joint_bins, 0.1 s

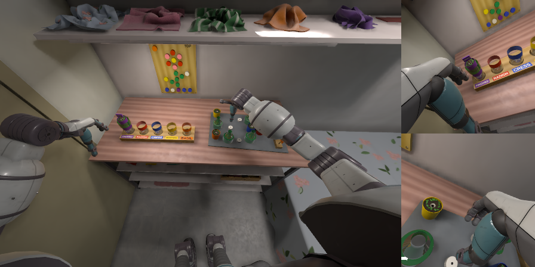R joints 44 42 -41 95 20 -77 61, 740 -325 94, -1 0 -100, 90 -43 -1, 70, tips 22 13 153, 34 102 155, 9 103 155. L joints 9 51 5 124 42 -79 24, 551 414 221, 0 0 -100, -100 0 0, 119, tips 21 14 152, 34 -130 154, 9 -130 154. Torso joints 554. Base. Head -8 53. Camera 122 -11 746, 60 -9 -80, -15 -99 0

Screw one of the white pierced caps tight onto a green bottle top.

129 129 130 122 128 128 131 150 128 128 128 128 128 128 128 128 128 128 128 128 128 128 128 128 255 128 128 128 128 128 128 128 128 128 127 128 128 128 128 128
